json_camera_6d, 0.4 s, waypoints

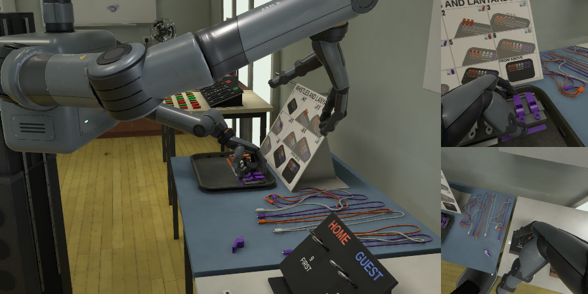R 147 -83 838, -56 61 56, 80 57 18, 96, tips 17 -13 122, 29 106 123, 6 107 125, -18 107 121. L 103 87 1502, 16 97 -18, -96 11 -24, 40, tips 17 -8 123, 27 -84 125, 6 -44 71, -13 -40 63. Base. Camera 558, -1 -95 -30
{"right": {"position": [0.147, -0.083, 0.838], "rotation": [0.208, -0.546, 0.812, 0.800, 0.572, 0.180], "gripper": 0.096, "thumb": [0.017, -0.013, 0.122], "index": [0.029, 0.106, 0.123], "middle": [0.006, 0.107, 0.125], "ring": [-0.018, 0.107, 0.121]}, "left": {"position": [0.103, 0.087, 1.502], "rotation": [0.212, -0.211, -0.954, -0.964, 0.113, -0.240], "gripper": 0.040, "thumb": [0.017, -0.008, 0.123], "index": [0.027, -0.084, 0.125], "middle": [0.006, -0.044, 0.071], "ring": [-0.013, -0.040, 0.063]}, "base": [0.000, 0.000, 0.000]}

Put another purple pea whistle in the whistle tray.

{"right": {"position": [0.147, -0.083, 0.838], "rotation": [0.208, -0.545, 0.812, 0.800, 0.573, 0.180], "gripper": 0.096, "thumb": [0.017, -0.013, 0.122], "index": [0.029, 0.106, 0.124], "middle": [0.006, 0.107, 0.125], "ring": [-0.018, 0.107, 0.121]}, "left": {"position": [0.103, 0.090, 1.504], "rotation": [0.217, -0.167, -0.962, -0.965, 0.116, -0.237], "gripper": 0.037, "thumb": [0.017, -0.010, 0.123], "index": [0.027, -0.083, 0.125], "middle": [0.006, -0.044, 0.071], "ring": [-0.013, -0.040, 0.063]}, "base": [0.000, 0.000, 0.000]}
